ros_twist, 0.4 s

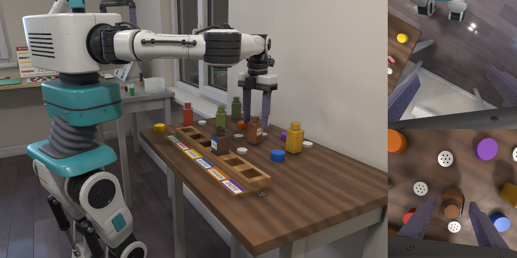R 419 -462 80, 0 0 -100, -11 -99 0, 64. L 315 140 359, 0 0 -100, -30 95 0, 128. Base. Camera -468 -1007 412, 69 65 -33, 68 -73 -2

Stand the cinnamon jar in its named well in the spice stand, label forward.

right_twist: {linear: {x: -0.001, y: 0.000, z: -0.037}, angular: {x: 0.00, y: 0.01, z: 0.02}}
right_gripper: {position: 0.035}
left_twist: {linear: {x: 0.000, y: 0.000, z: 0.000}, angular: {x: 0.00, y: 0.00, z: 0.00}}
left_gripper: {position: 0.128}
cmd_vel: {linear: {x: 0.000, y: 0.000}, angular: {z: 0.000}}
